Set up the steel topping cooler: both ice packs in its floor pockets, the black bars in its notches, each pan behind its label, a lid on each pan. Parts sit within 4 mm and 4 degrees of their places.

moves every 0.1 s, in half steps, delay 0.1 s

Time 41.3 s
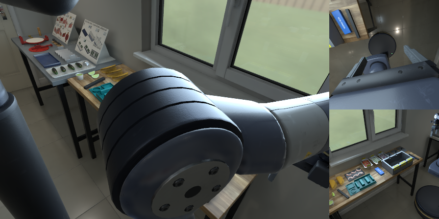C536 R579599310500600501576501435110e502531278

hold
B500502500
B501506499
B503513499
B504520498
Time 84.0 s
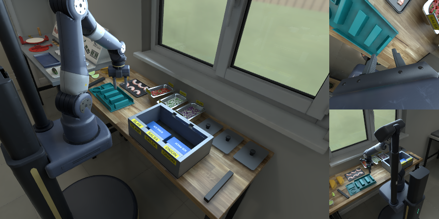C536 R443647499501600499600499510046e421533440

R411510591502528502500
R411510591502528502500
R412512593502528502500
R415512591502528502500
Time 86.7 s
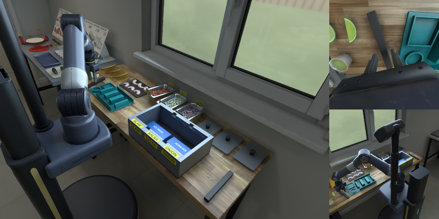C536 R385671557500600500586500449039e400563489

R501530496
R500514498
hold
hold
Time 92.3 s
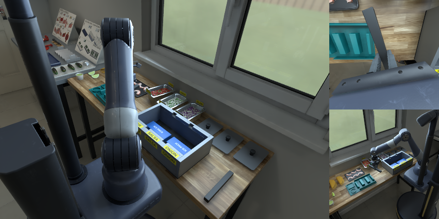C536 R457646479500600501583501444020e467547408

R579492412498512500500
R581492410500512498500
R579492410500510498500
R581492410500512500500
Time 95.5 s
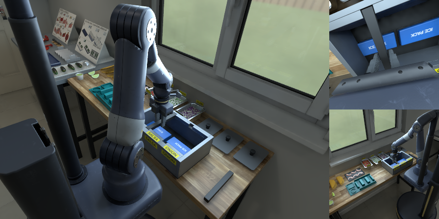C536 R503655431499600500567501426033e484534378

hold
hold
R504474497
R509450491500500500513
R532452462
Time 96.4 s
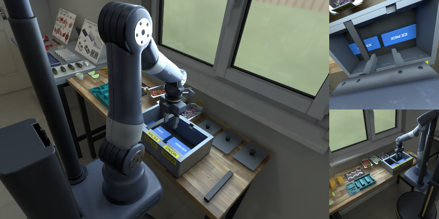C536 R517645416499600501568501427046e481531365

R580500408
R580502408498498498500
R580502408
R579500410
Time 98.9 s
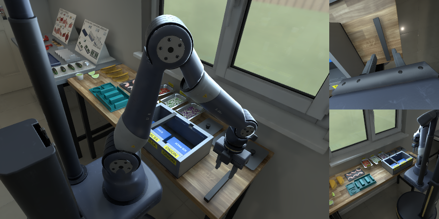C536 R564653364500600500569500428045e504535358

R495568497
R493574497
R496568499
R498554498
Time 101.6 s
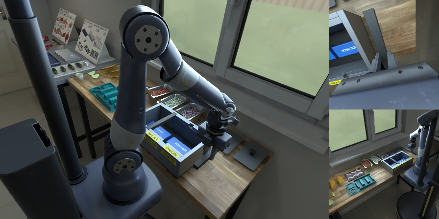C536 R549646379500600500569499428020e489531360

R425484585500502500500
R425490585
R428500581
R433510574
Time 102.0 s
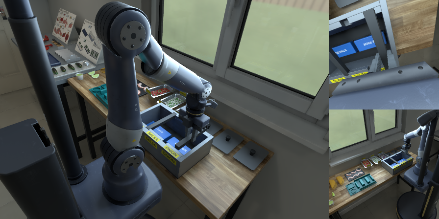C536 R532642397501600499568499427020e480530359

R454520552
R474526528
R490518512
hold
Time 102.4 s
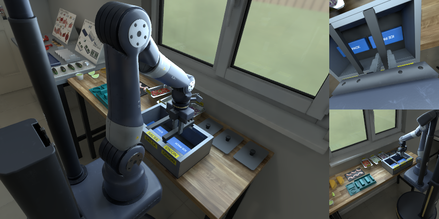C536 R522646409500600499568499427020e481531362

hold
R502500498
hold
hold
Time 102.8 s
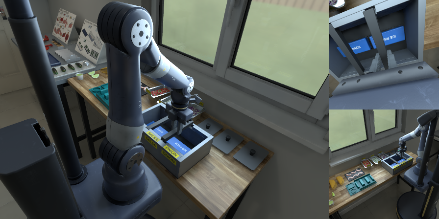C536 R521647409500600500568500427020e481531363

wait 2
R505508505502500502500
R510518511
R509524507
R502524502
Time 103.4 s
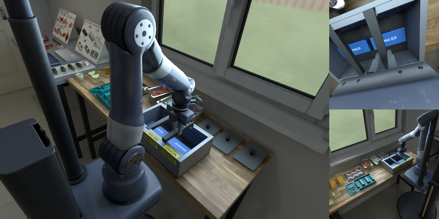C536 R522649410499600500568501427020e483531365

R500524498
R500522500
hold
R500504498
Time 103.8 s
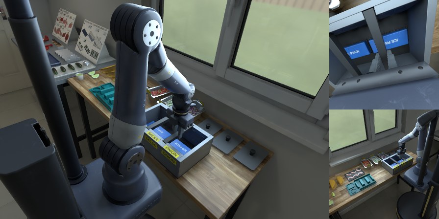C536 R523654411499600500568501427020e487532369

hold
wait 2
R500504498500500500513
hold
hold
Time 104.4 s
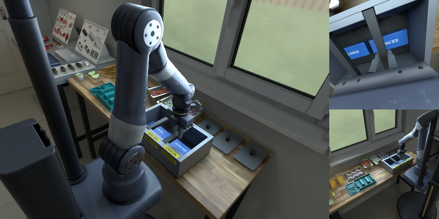C536 R523654411499600500568501427026e487532369

hold
hold
hold
R500474500
R497448507500498500500
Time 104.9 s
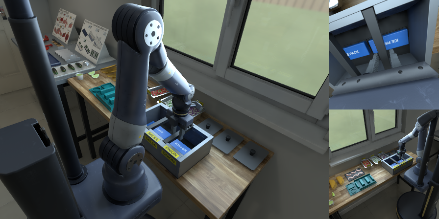C536 R523655411499600500568501427033e487532369

R487436534500486500500
R477442569500472500491
R467466595500462500500
R461492608500454500500
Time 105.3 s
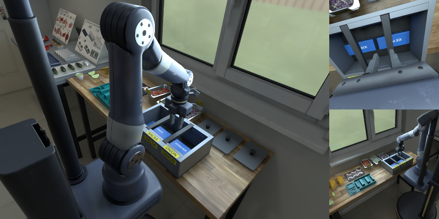C536 R520642418500600500576501435031e482531365

R459506612500452502500
R459510612500452502500
R458512614502452500500
R458510614502452500500
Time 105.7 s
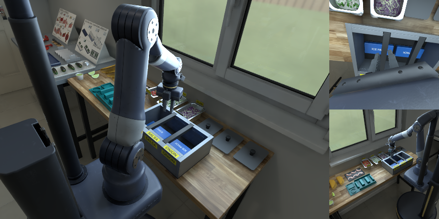C536 R511642443499600499594500465024e485534380

R459510612500454502500
R459510610500454502500
R459510612502452500500
R459510612502452500500
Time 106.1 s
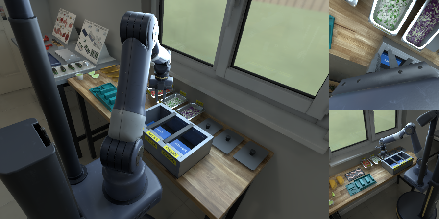C536 R501644467499600499600501500024e485542398

R459510612502454500500
R461510610502454500500
R461510608502454500500
R463508599502458502500
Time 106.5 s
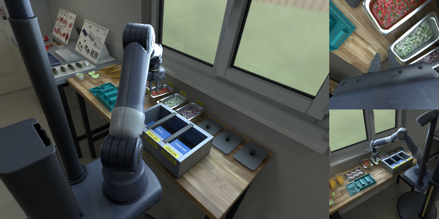C536 R491646492500600499594500535024e482554416

R474506575500468502500
R484504549502478500500
R491500522502490500500
hold
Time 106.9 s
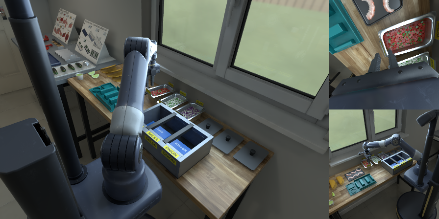C536 R485648510500600500582500558024e480567428

hold
hold
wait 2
R501496496
hold
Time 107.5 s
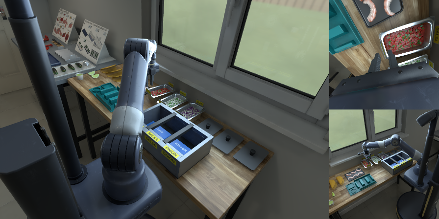C536 R484648511500600500581500559024e480568429

hold
hold
R497518492500500500496
R494538489
R494548491
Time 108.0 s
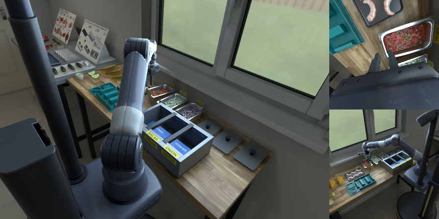C536 R484649510500600500581500559023e480568429

R499542494
R499534496
R499526496
R500514498
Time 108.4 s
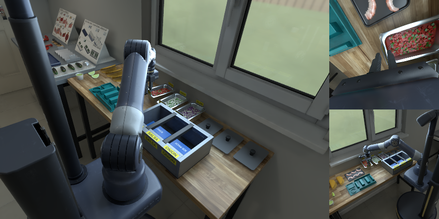C536 R484659509500600500581500559020e480570430

hold
hold
R500496498500500500480
hold
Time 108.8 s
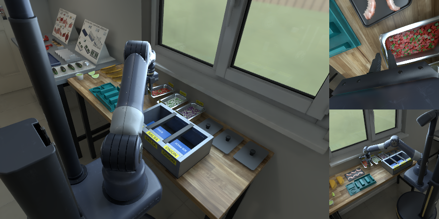C536 R484661509500600500581500559020e480571431

hold
hold
hold
hold
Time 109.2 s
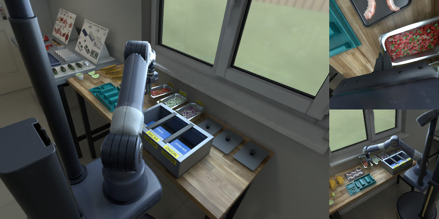C536 R484660509500600500581500559002e480571431

R495484493
R490466487
R490448487
R492432485
R498414474504498497500
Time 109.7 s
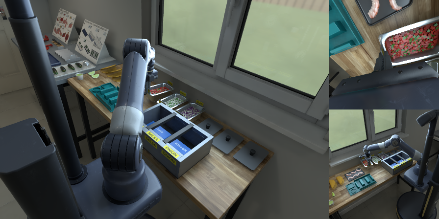C536 R482655507499600499581502558002e479567429

R506404461
R512410437502498498500
R515428419
R517448404502496498500
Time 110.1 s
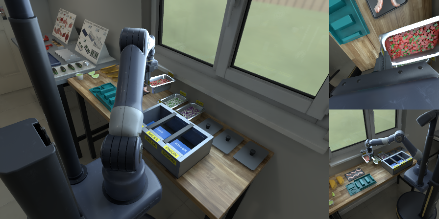C536 R483637499499600500580501560002e479555417

R517464394
R519476390500496498500
R521482389500496498500
R519486390502496498500
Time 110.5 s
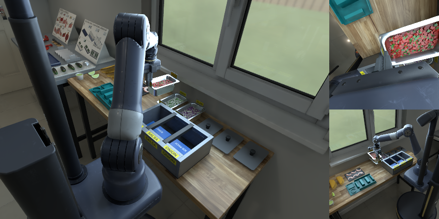C536 R487629476499600500579501562002e479541398

R519488390502496498500
R520488387500496498500
R521486391500496498500
R521486389
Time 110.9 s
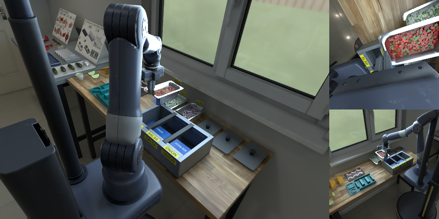C536 R491627452499600500577501564002e479533377

R520488387502496498500
R521492391
R521494393500496498500
R518502400
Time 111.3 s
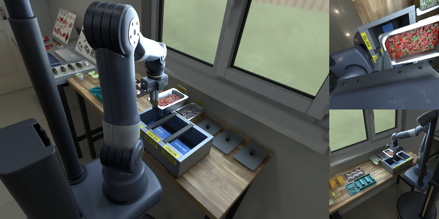C536 R495626428499600500575501566002e474530355

R518512408500496498500
R512520439
R507524468
R504514489
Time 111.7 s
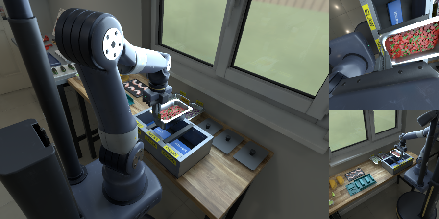C536 R499629409499600500574501568002e468531342

R504502497
hold
R502496500504500497500
hold
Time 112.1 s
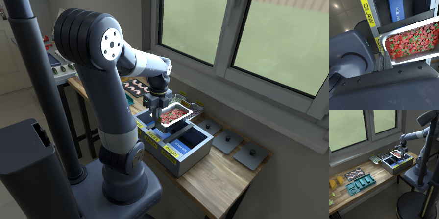C536 R499631408499600499574502568002e468531342

R500498500
R500498500501500496500
hold
R502496500
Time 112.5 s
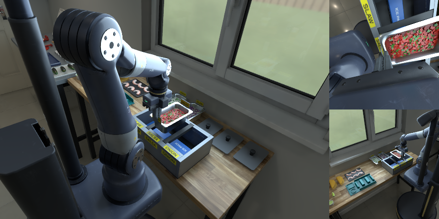C536 R499631408500600500574500568002e468531341

hold
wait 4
R502498502
hold
hold
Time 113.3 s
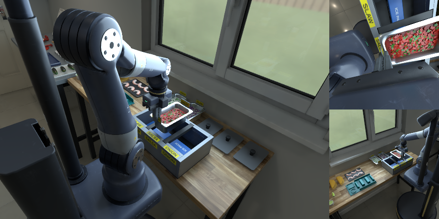C536 R499631408500600500573500568002e468531342

hold
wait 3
R502514498502500500500
R501534496
R500548498
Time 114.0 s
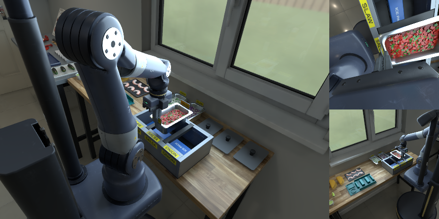C536 R499634408500600500573501568002e468531343

R500552500
R500548500
R502538498
R502530498
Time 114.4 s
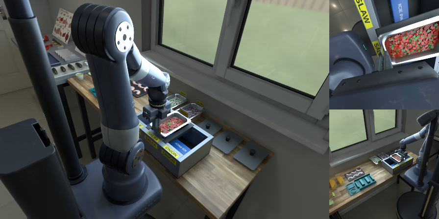C536 R499645408500600500574501568002e472530351

R500522500
R500510500
R500500498502500500500
hold
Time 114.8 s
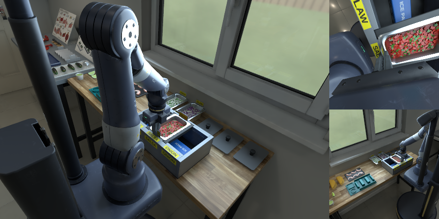C536 R499649408500600500574500568002e474530355

hold
hold
R502502498500500502514
hold
hold
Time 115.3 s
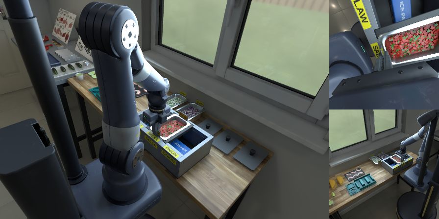C536 R499650408500600500573500568007e474530355

hold
R500498500
hold
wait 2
R502474500
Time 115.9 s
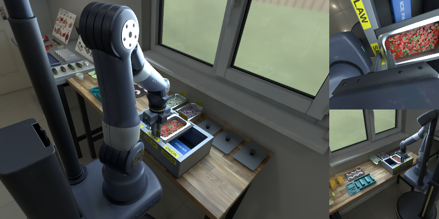C536 R499650408499600500574500568016e474530355

R502446502
R511426516
R524420537498500500504
R543448566
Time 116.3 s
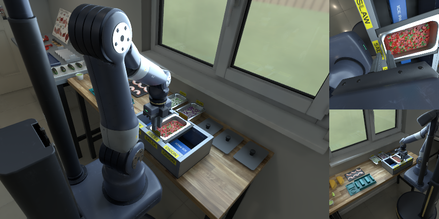C536 R500640409499600501573500568016e471530349

R557486588
R563510601500500500500
R563520601
R563522601502500498500
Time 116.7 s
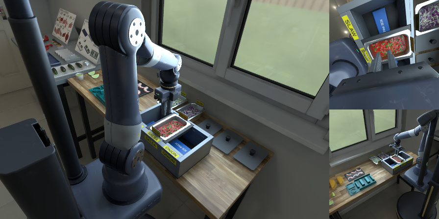C536 R511633427499600499573501568020e479531363

R562524597
R557534590
R551542577
R532544549
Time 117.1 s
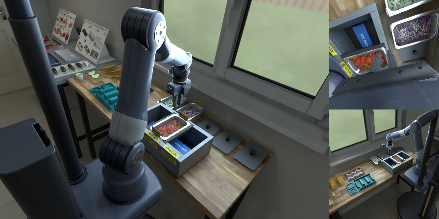C536 R524639449499600499573501568020e491537385

R516540524
R505522507
hold
hold
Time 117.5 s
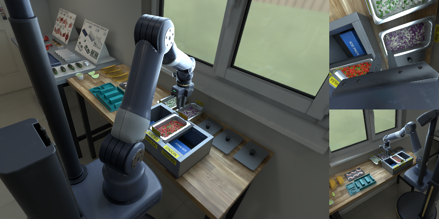C536 R528647456500600500574501568020e496542394

hold
hold
hold
R499498496
hold
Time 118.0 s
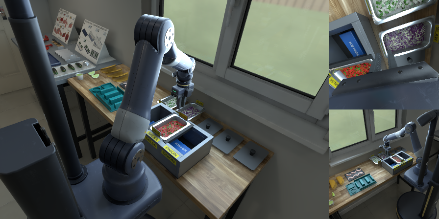C536 R528647456500600500574500568020e496542394

hold
hold
R495522495500500500493
R493544493
R495548495
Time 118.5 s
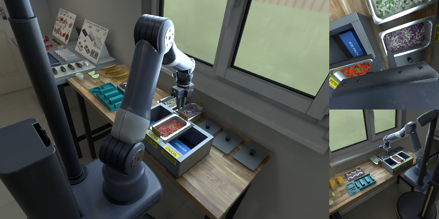C536 R528649456500600500574500568015e496542395

R500540498
R500534498
R500528498
R500516498
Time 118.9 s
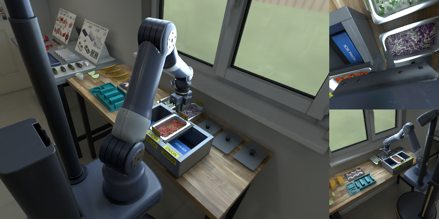C536 R527659455500600500574500568013e498545399

hold
hold
R500498498500500500487
hold
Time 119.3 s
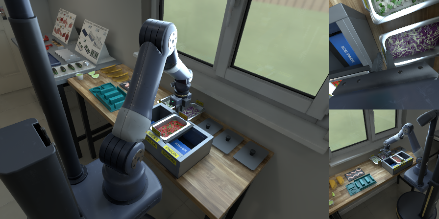C536 R527661455500600500574500568013e499546400

hold
hold
hold
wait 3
R500476498
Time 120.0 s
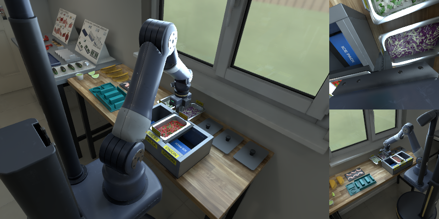C536 R527661455500600500574500568002e499546400

R500450498
R502420500
R502398500
R499388496
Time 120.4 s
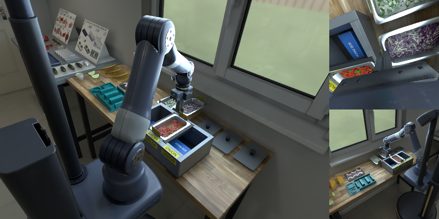C536 R527648455499600499574501568002e496543396

R493390493
R473398484
R451412472
R429438459
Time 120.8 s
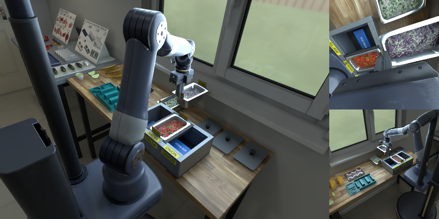C536 R523626453499600499574501568002e490537385

R415466451
R406488446
R404504447
R404516447
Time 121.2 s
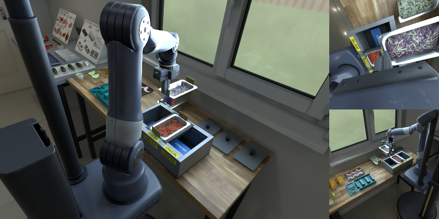C536 R504620442500600499573501568002e480532370

R408522446
R417528451502500500500
R429534459
R453536473
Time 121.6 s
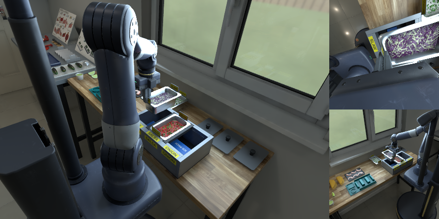C536 R485626431500600500573500568002e475530357

R475532486
R491518495
R500504498
hold
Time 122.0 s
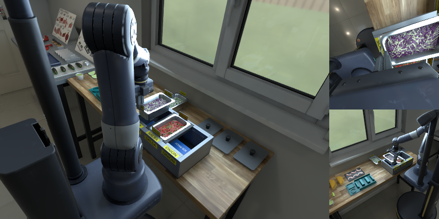C536 R480631428499600499573501568002e475530356

hold
R502498500502500498500
hold
hold
hold
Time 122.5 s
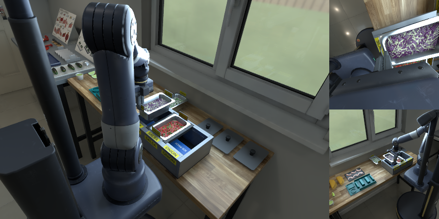C536 R480632428500600499573501568002e475530356

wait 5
R502498500
hold
hold
R502496500
hold
hold
hold
hold
R500514498
R499534496
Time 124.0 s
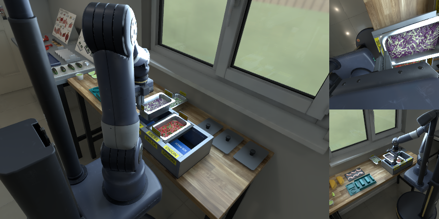C536 R480632428500600500573500568002e475530356

R500546498
R502552498
R502548498
R502540498
